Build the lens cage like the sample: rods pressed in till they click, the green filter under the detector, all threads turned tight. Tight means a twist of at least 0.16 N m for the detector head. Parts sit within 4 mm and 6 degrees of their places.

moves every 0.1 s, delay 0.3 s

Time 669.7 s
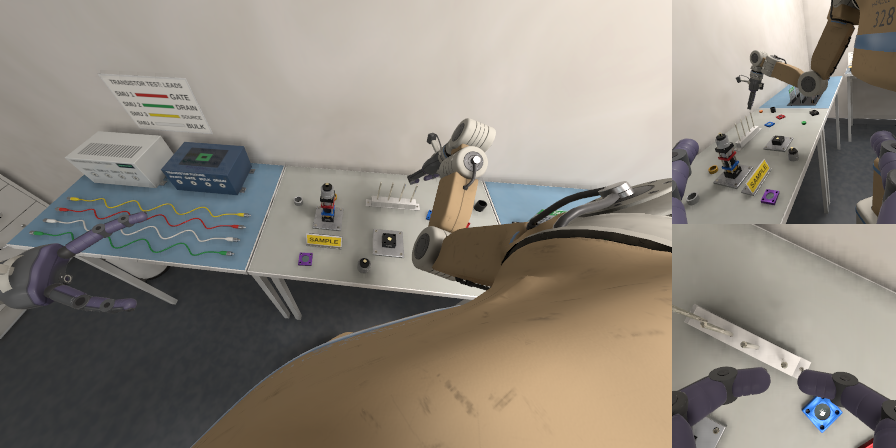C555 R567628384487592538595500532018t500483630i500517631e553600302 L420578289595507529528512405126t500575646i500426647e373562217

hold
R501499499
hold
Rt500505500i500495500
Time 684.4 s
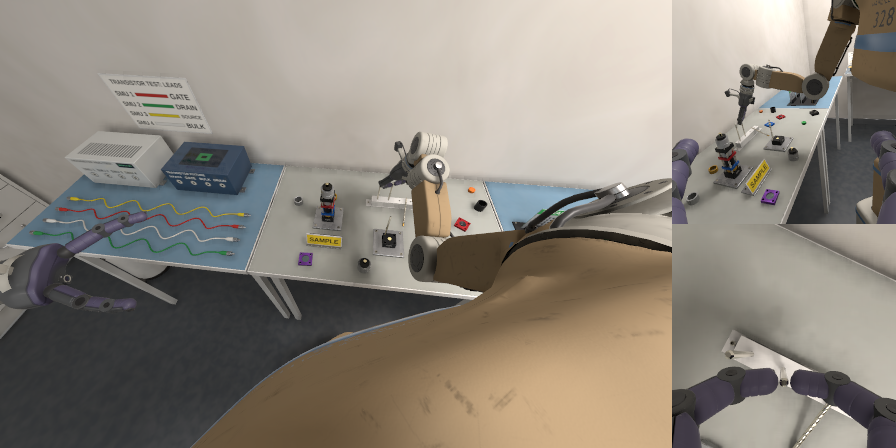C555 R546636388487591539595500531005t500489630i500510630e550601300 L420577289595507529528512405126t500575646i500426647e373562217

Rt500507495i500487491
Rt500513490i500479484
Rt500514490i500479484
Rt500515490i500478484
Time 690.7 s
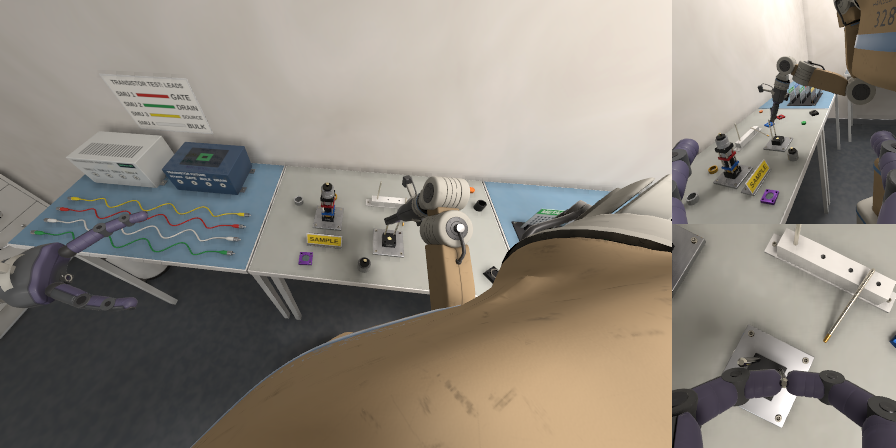C554 R546634350489591541595497531001t500491628i500508629e553608265 L420578290595507529528512405126t500575646i500426647e373562218

R501495500t500499500i500501500
R502489501t500497500i500503500
R504482506500503500500t500495500i500505499
R507481512500505500500t500493501i500507500
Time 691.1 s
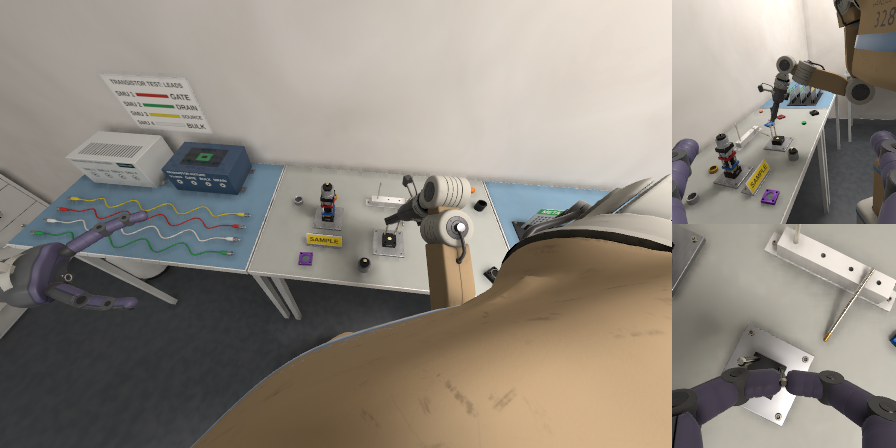C555 R546633350489591540595498531001t500490629i500508629e553608265 L420577289595507529528512405126t500575646i500426647e373562217

R510490520500508500500t500495501i500506501
R513500527500511501500
R517508535500514501500i500502501
R519515540500516501500
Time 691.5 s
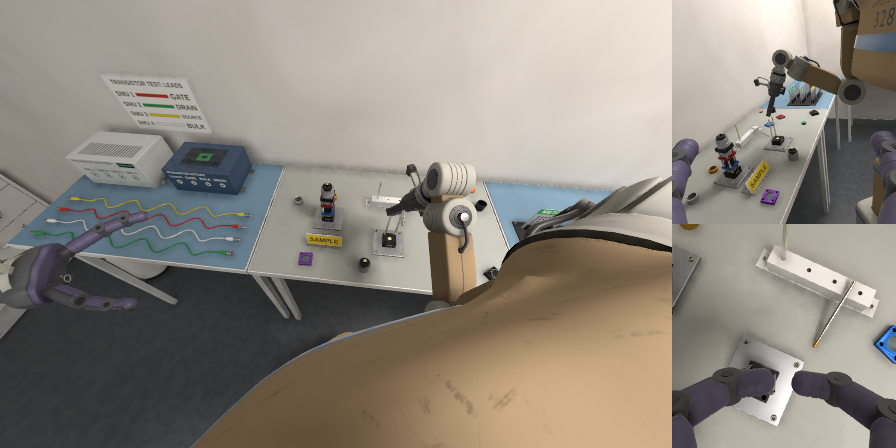C555 R548627354492591540597497526014t500484630i500514629e555608271 L420577289595507529528512405126t500575646i500426647e373562217

R519524540500516501500
R518531537501515501500
R516533533501514501500
R514531530501512500500
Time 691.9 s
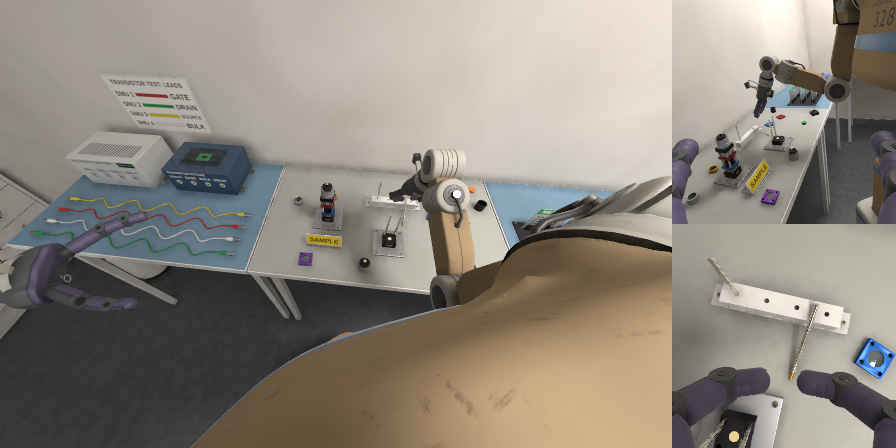C555 R555632370499591540600499504018t500482630i500517630e560607283 L420577289595507529529512405126t500575646i500426647e373562217

R511522521501509500500
R507514513501506500500
R503507505
hold
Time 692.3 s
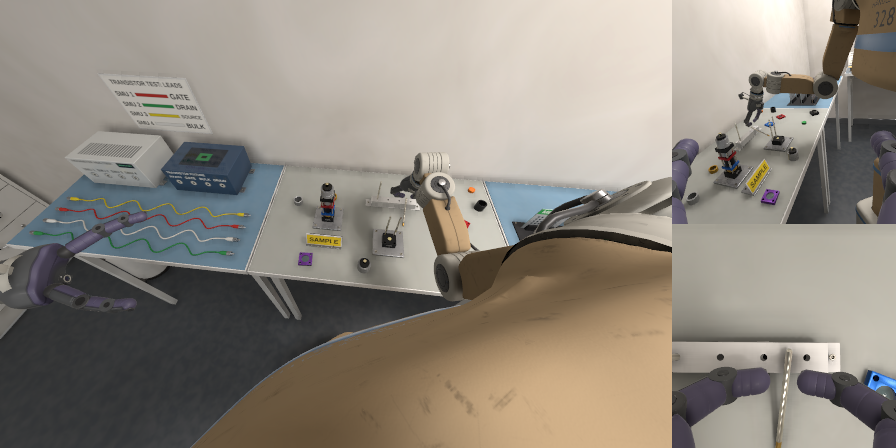C555 R561646384507592540599500485018t500482630i500517630e563604293 L420577289595507529529512405126t500575646i500426647e373562217

R501499499
hold
R500499499
R500502499
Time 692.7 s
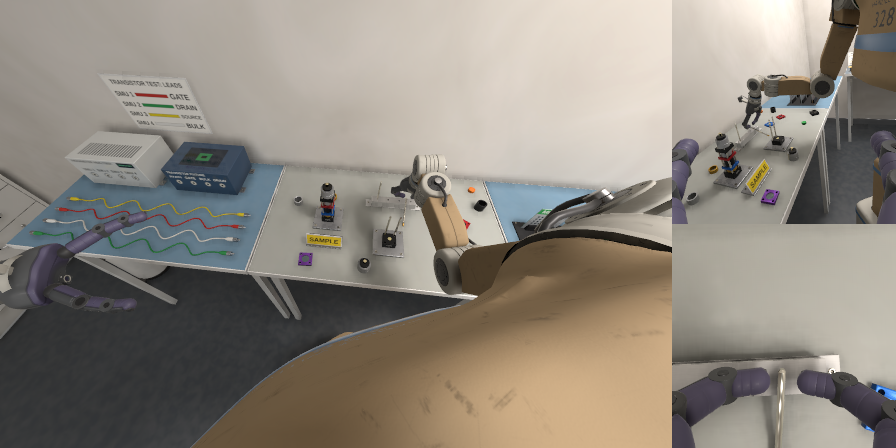C555 R563649387508591540598500481018t500482630i500517630e563603296 L420577289595507529528512405126t500575646i500426647e373562217

R500506499
R500508499
R499507499
hold
R500500498
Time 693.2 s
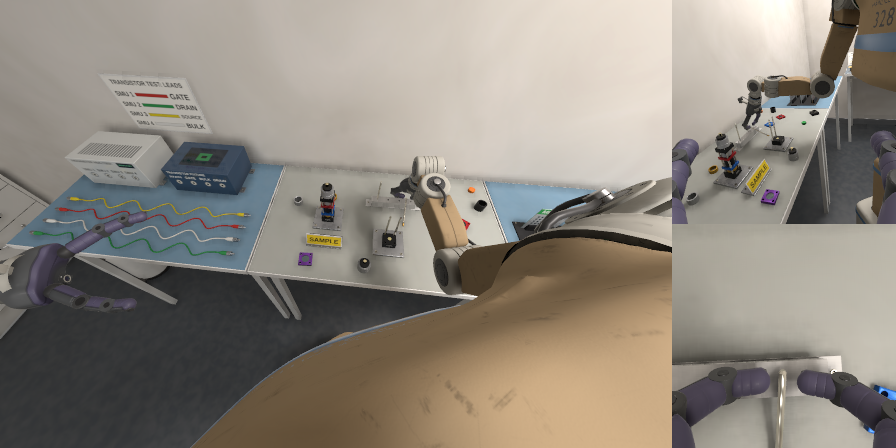C555 R563651387508591540598500481018t500482630i500517630e563603296 L420577289595507529528512405126t500575646i500426647e373562217

hold
hold
Rt500506500i500495500
hold
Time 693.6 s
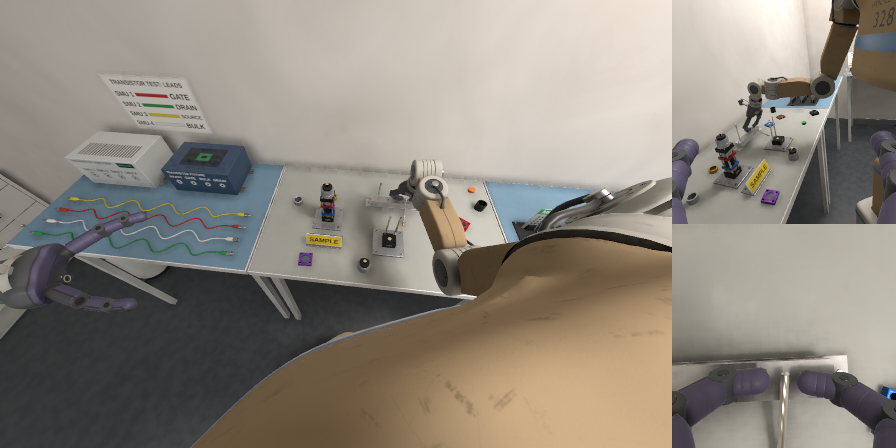C555 R562653387508591540598500481018t500482630i500517630e563603295 L420577289595507529528512405126t500575646i500426647e373562217

hold
Rt500503500i500495500
Rt500503500i500495500
Rt500503500i500495500
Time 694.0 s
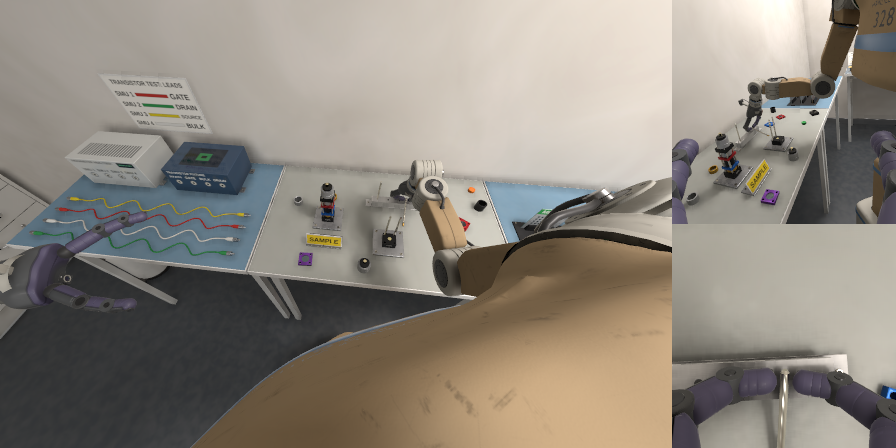C555 R562653387508591540598500481009t500488630i500513630e563603295 L420577289595507529528512405126t500575646i500426647e373562217

Rt500501500i500498500
Rt500500499i500498498
hold
Rt500502499i500496498
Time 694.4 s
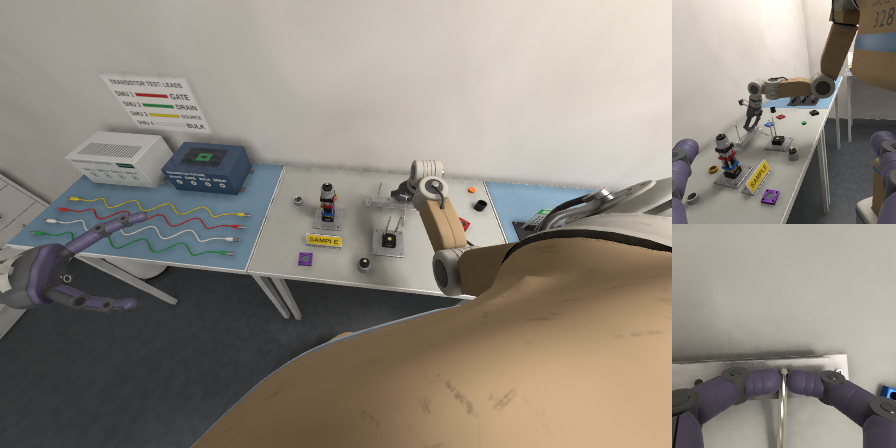C555 R562653387508591540598500481002t500490630i500509631e563603295 L420577289595507529528512405126t500575646i500426647e373562217

Ri500497499
hold
hold
R500493497t500502499
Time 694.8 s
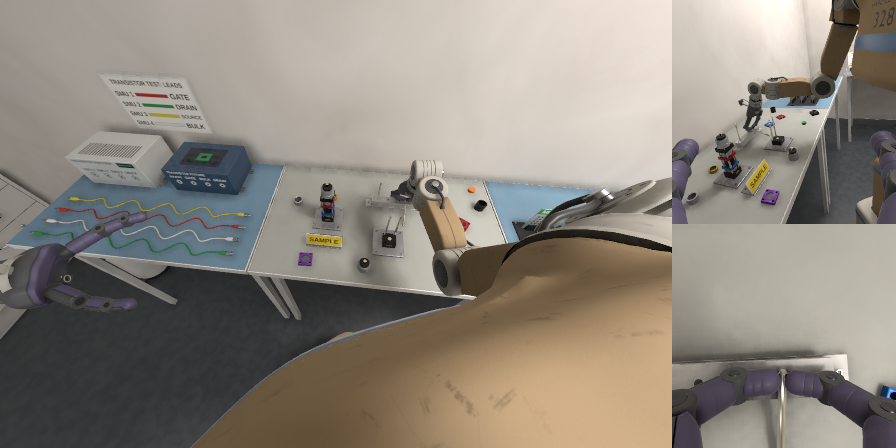C555 R562653387508591540598500481002t500490630i500508630e563603295 L420577289595507529528512405126t500575646i500426647e373562217

R500487494
R500484491
R499484490
R499484489
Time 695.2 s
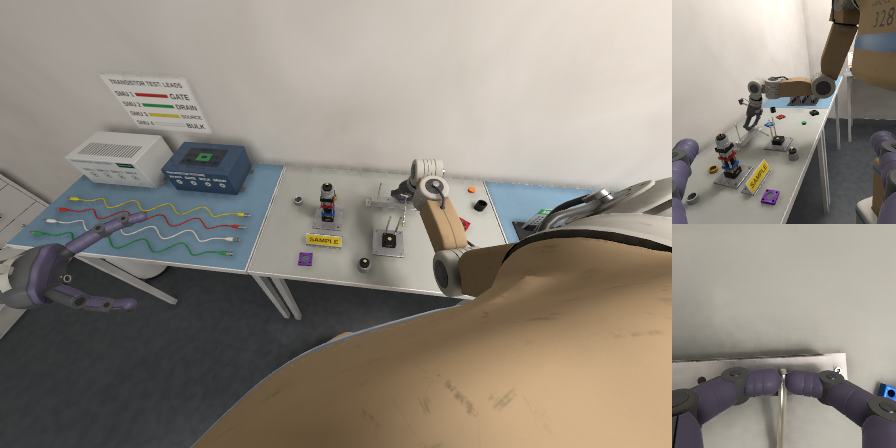C555 R562651386508591540598500481002t500490630i500508630e563603295 L420577289595507529528512405126t500575646i500426647e373562217

R499485488
R498486487
R498487487
R498488486
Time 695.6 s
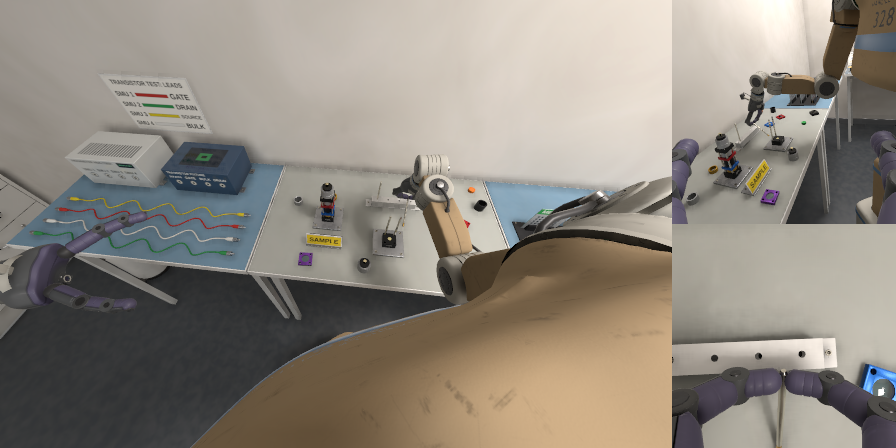C555 R562645382508591540598500481001t500490630i500508630e564604292 L420577289595507529528512405126t500575646i500426647e373562217

R497490484
R497491483
R498492483
R498493484
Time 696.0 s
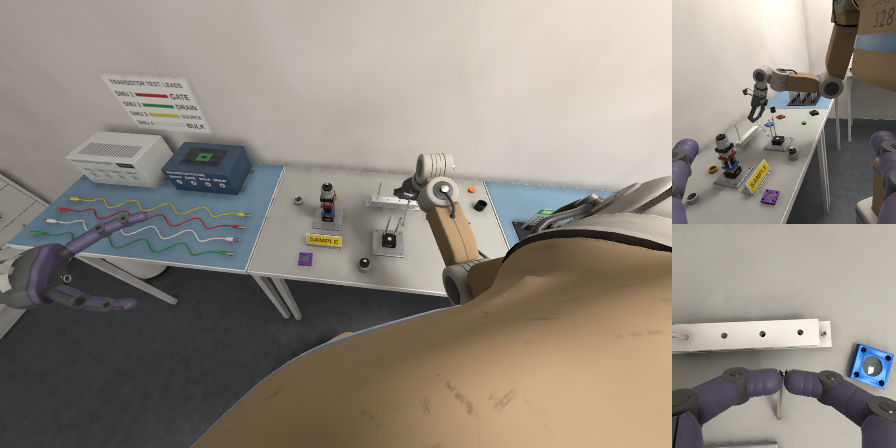C555 R560640376508591540598500481001t500491630i500508630e567605288 L420577289595507529528512405126t500575646i500426647e373562217

R497494484
R497496485
R498497486e502501492
R499496488
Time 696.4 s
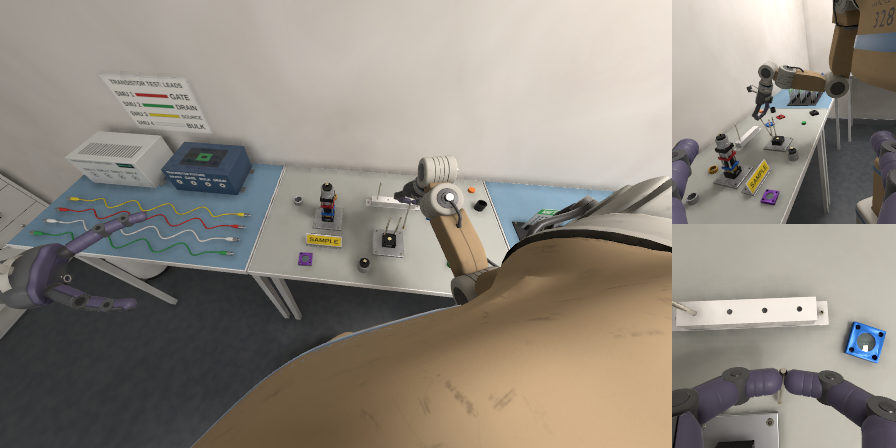C555 R559637369508591540598500481001t500491630i500508630e571606284 L420577289595507529528512405126t500575646i500426647e373562217

R499494491
R499491495
R500489498
R501492499
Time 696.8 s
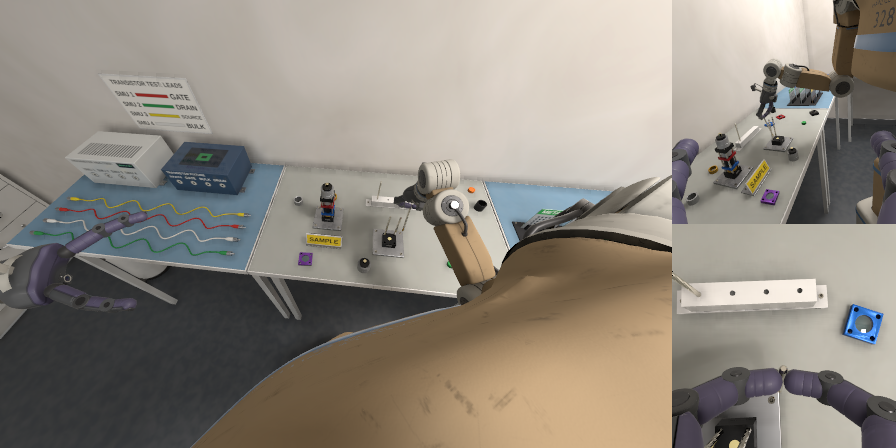C555 R558635363508591540598500481001t500491630i500508630e573606280 L420577289595507529528512405126t500575646i500426647e373562217

hold
hold
R500497495
R500494490500498500500
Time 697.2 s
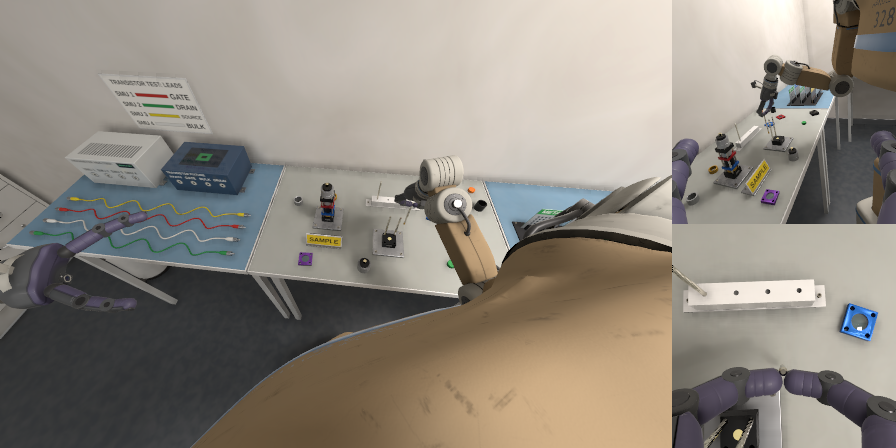C555 R558632362508591540598500481001t500491630i500508630e573606280 L420577289595507529528512405126t500575646i500426647e373562217

R499492484500496500500
R497491480500495500500
R496489478500494500500
R495488476499493500500
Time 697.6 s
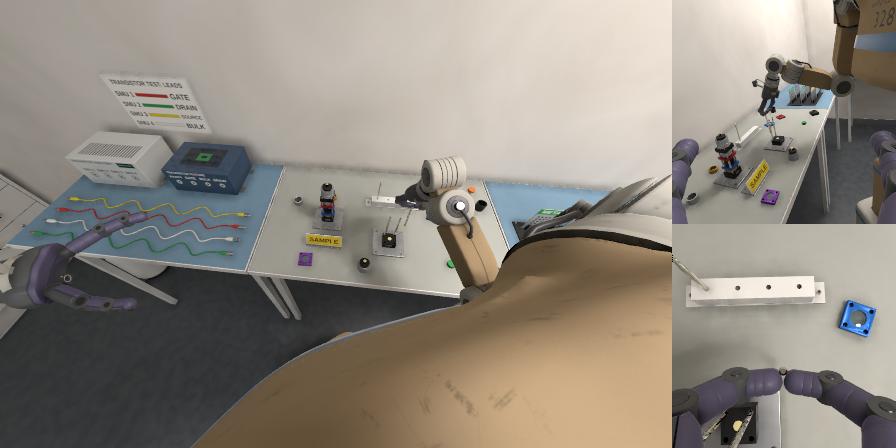C555 R557631360507591540599500483001t500491630i500508630e574606279 L420577289595507529528512405126t500575646i500426647e373562217

R492487476499493501500
R489486477500492501500
R486486482500492500500
R483486487500492500500
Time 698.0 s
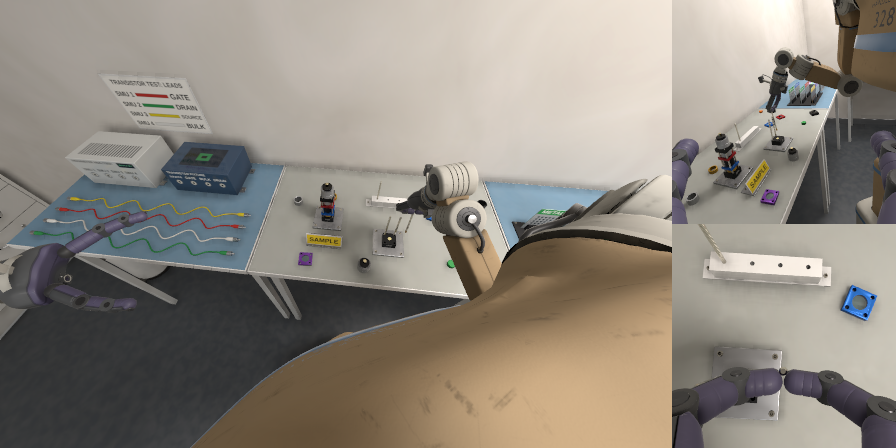C555 R555626350503591541600500493001t500491630i500508630e575607273 L420577289595507529528512405126t500575646i500426647e373562217

R481487491500493500500
R480489494499494500500
R479492498499494500500
R480496500500494500500
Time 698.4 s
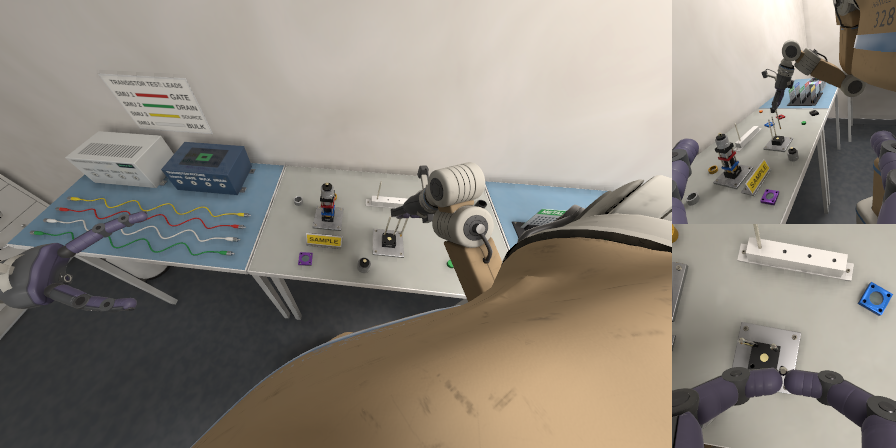C555 R548621343498591541600500505001t500491630i500508630e574607270 L420577289595507529528512405126t500575646i500426647e373562217

R483503500500495501500
R486509500500496501500
R490512500500497501500
R493513500500498501500
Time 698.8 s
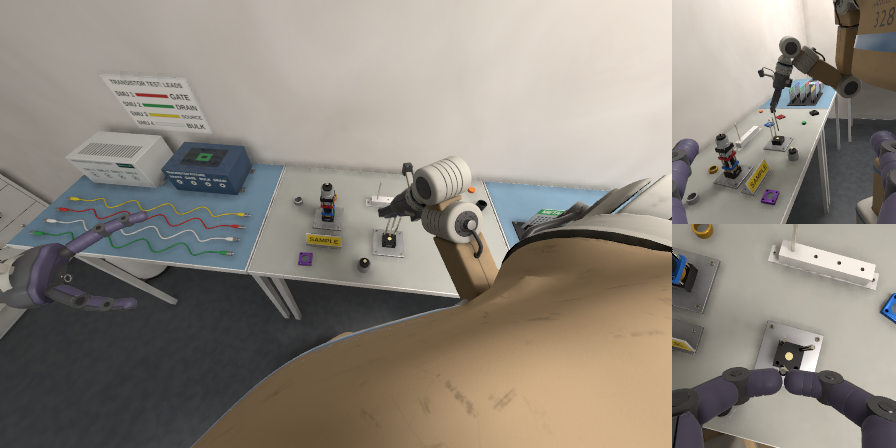C555 R539618342495591540599499513001t500491630i500508630e571607274 L420578289595507529528512405126t500575646i500426647e373562217

R496512500
R499511499
R501506499
hold
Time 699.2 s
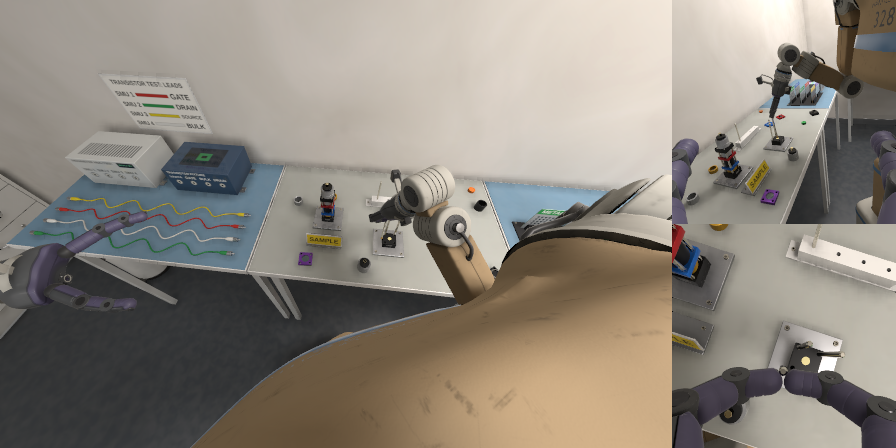C555 R534624343493591540599500517001t500491630i500508630e571608273 L420578289595507529528512405126t500575646i500426647e373562217

R501499499
hold
hold
R503499500
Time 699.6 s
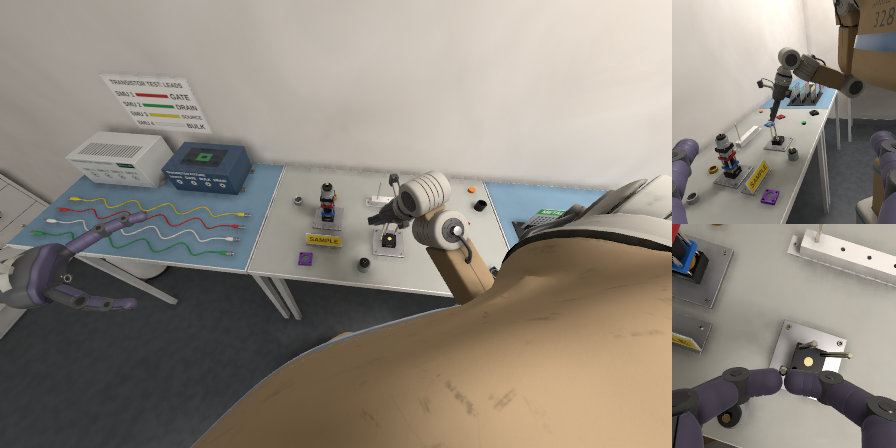C555 R534627343493591540599500517001t500491630i500508630e571608271 L420578289595507529528512405126t500575646i500426647e373562217

R506500500
R507501500
R507501500
R506501499
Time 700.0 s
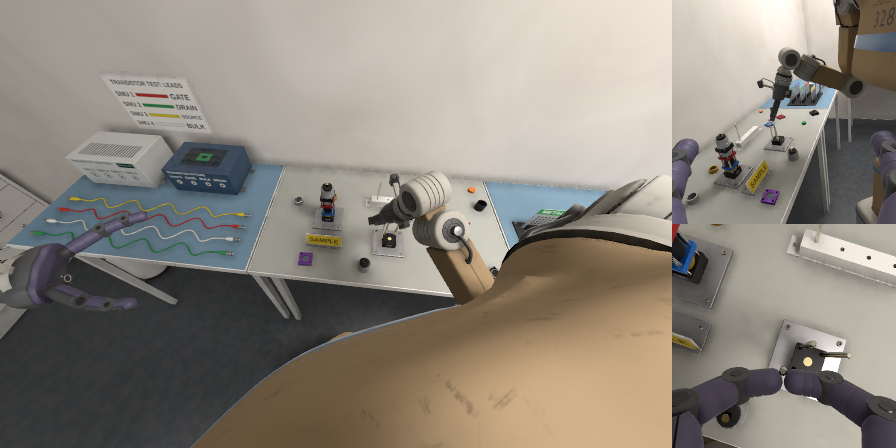C555 R534627343493591540598500517001t500491630i500508630e571608271 L420578289595507529528512405126t500575646i500426647e373562217

R506500499
R505501500
R504504500
R503505499
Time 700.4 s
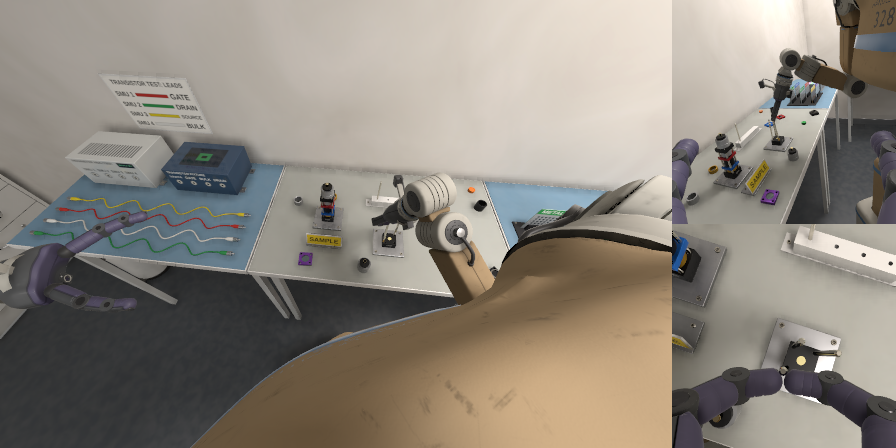C555 R537628343493591540598501517001t500491630i500508630e571608269 L420578289595507529528512405126t500575646i500426647e373562217

R502504498
R501503496
R501502495
R502502496
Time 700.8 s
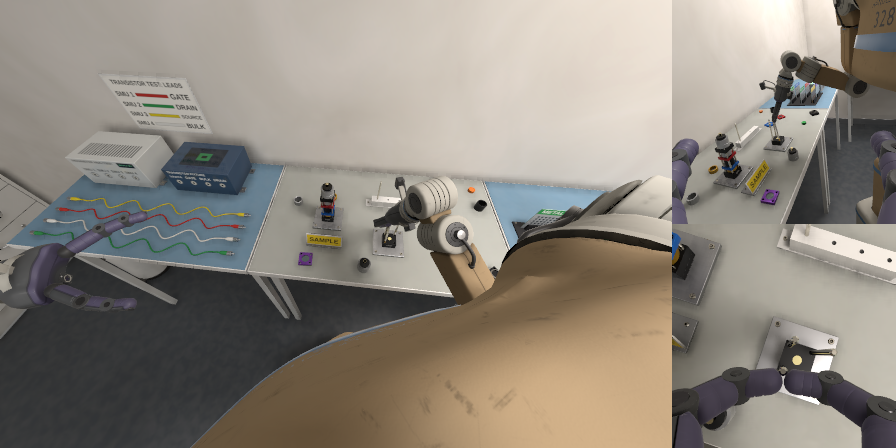C555 R538630343493591540599500517001t500491630i500508630e572608267 L420578289595507529528512405126t500575646i500426647e373562217

R502503497
R501504498
R501504499
R501504499
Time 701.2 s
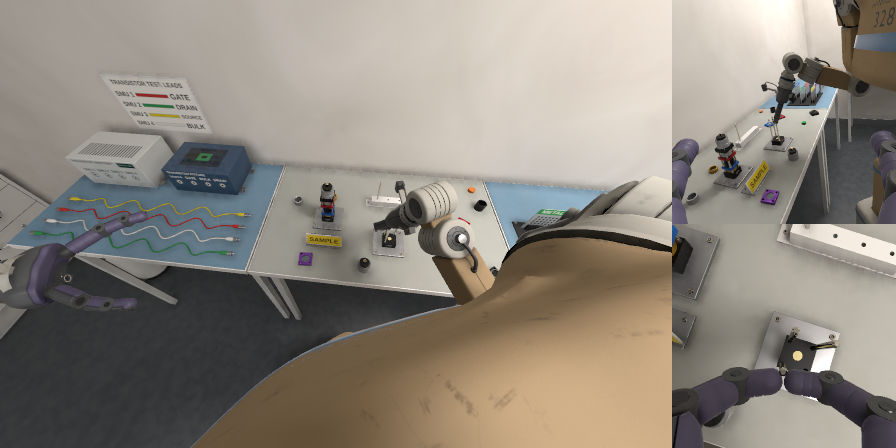C555 R538631341493591540599500517001t500491630i500508630e573607265 L420578289595507529528512405126t500575646i500426647e373562217

hold
hold
hold
Ri500499499
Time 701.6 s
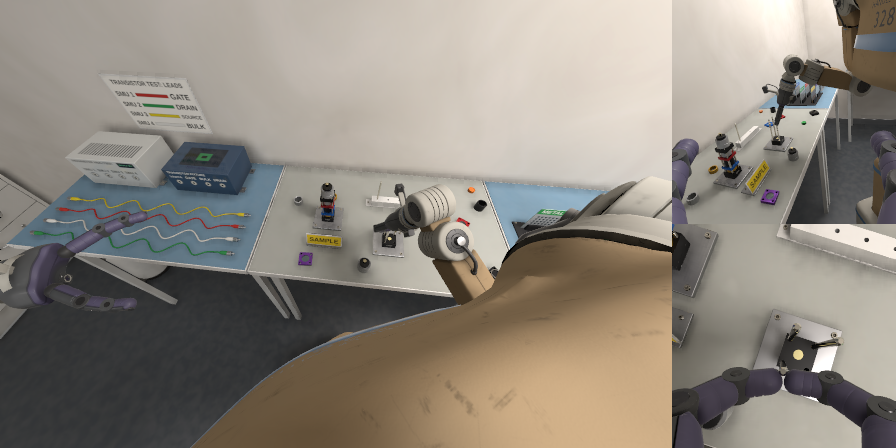C555 R538633341493591540599500517001t500491630i500508630e573607264 L420578289595507529528512405126t500575646i500426647e373562217

Rt500501500i500499500
Rt500498500i500502500
Rt500496500i500504500
Rt500493500i500508500
Rt500494500i500508500
Rt500496500
hold
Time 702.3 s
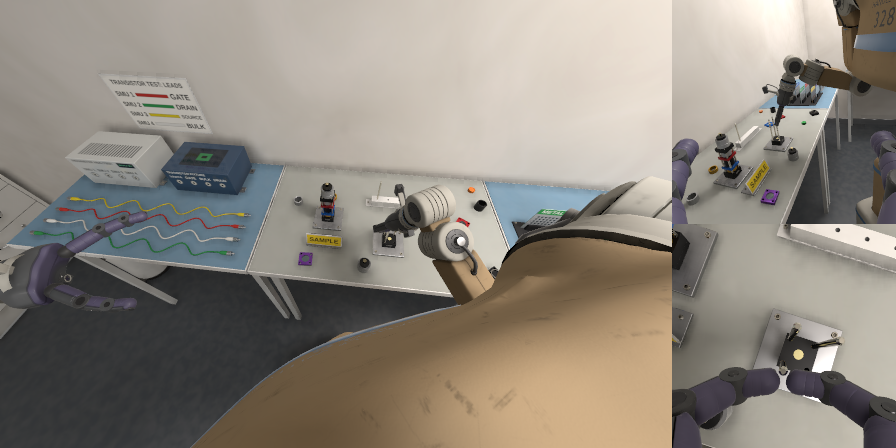C555 R538633341493591540599500517006t500488630i500510630e573607263 L420578289595507529528512405126t500575646i500426647e373562217

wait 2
R501499500
R501498501
R501497502
R500497503
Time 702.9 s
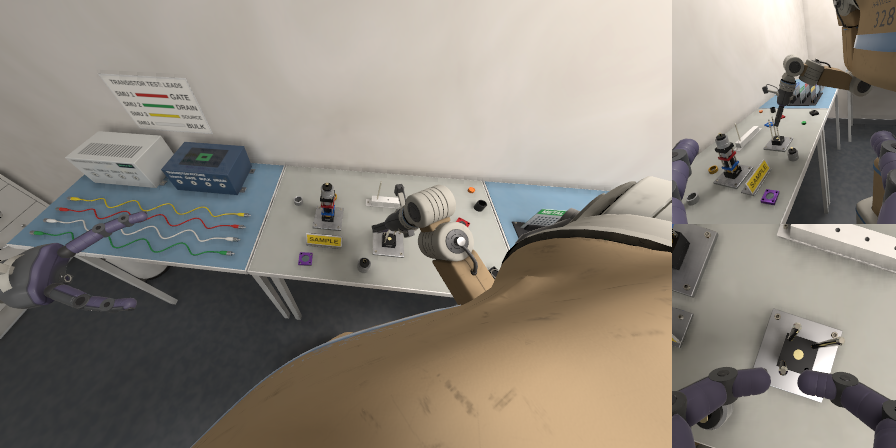C555 R538633341493591540599500517018t500483630i500517630e573607263 L420578289595507529528512405126t500575646i500426647e373562217

R500497502
hold
hold
R501499500t500503500i500498500
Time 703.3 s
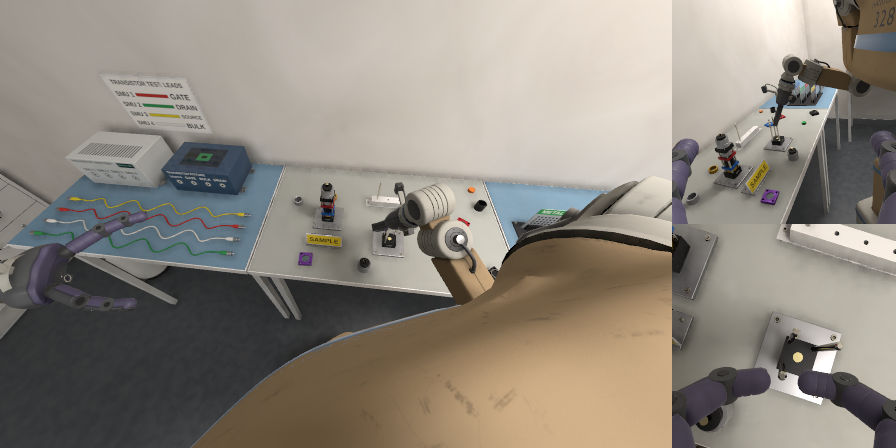C555 R538633342493591540599500517018t500483630i500517630e573607265 L420578289595507529528512405126t500575646i500426647e373562217

R500499501t500506500i500495500
hold
Rt500504500i500495500
Rt500503500i500495500
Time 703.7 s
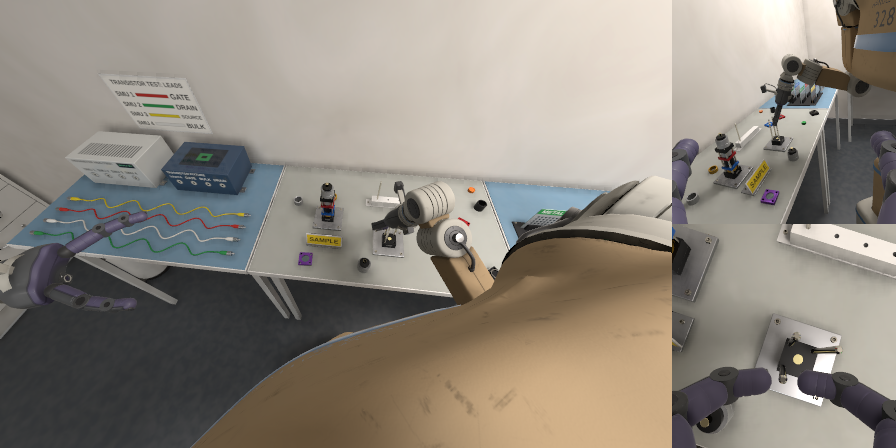C555 R538632343493591540599500517016t500484630i500516630e572607265 L420577289595507529528512405126t500575646i500426647e373562217

Rt500503500i500495500
Rt500503500i500495500
Rt500502498i500496497
Rt500508493i500486490
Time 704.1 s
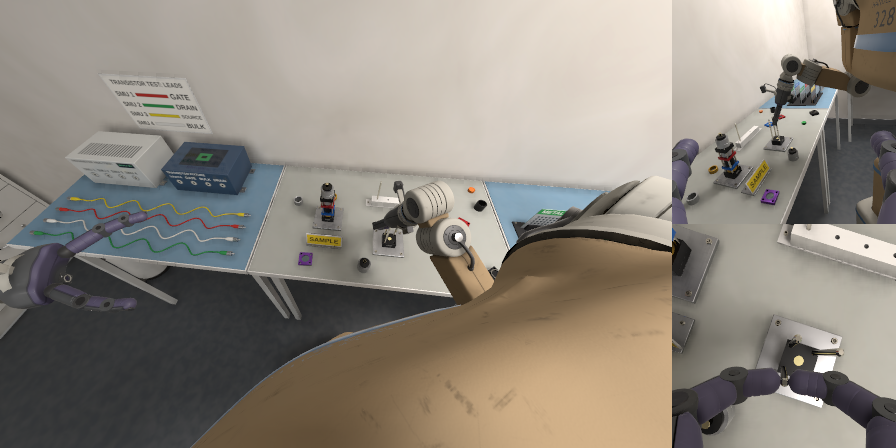C555 R538632343493591540599500517004t500490630i500510630e572607265 L420578289595507529528512405126t500575646i500426647e373562217

Rt500514489i500478483
Rt500514489i500477482
Rt500515489i500476482
R501499499t500515490
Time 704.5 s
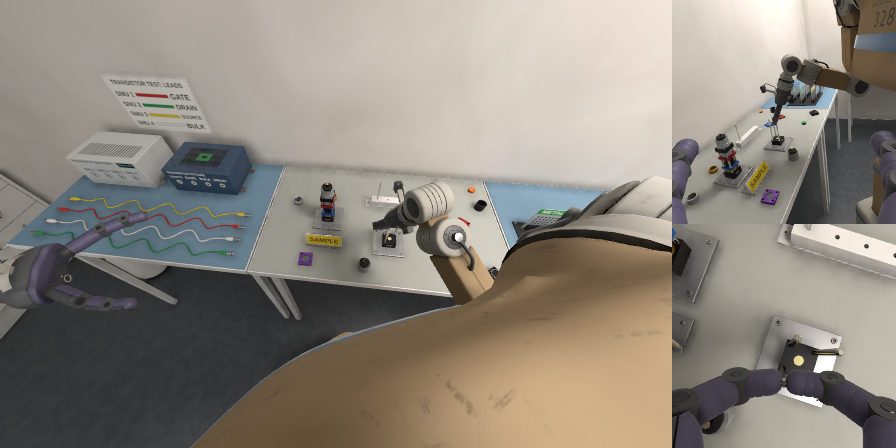C555 R538632343493591540599500517001t500491629i500509629e572607265 L420578289595507529528512405126t500575646i500426647e373562217

R501500499
R501502498
R501503498
R501505499
R501507500
R502508499
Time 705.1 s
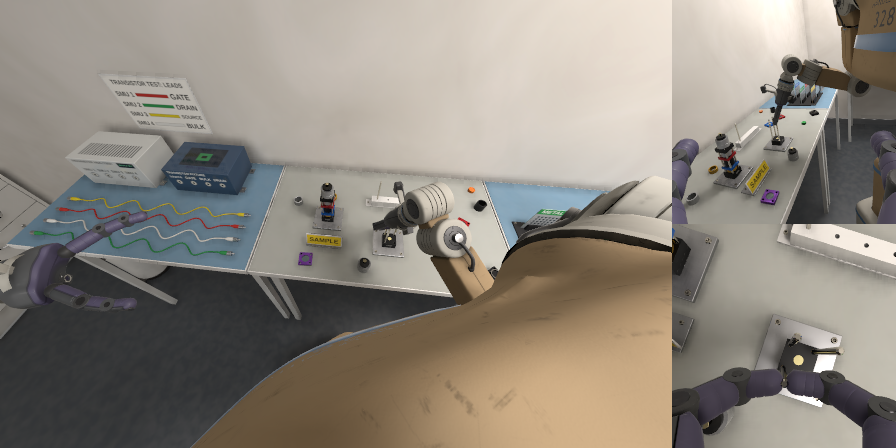C555 R538633343493591540599500517001t500492629i500509630e573607265 L420578289595507529528512405126t500575646i500426647e373562217

hold
R502508498
hold
hold
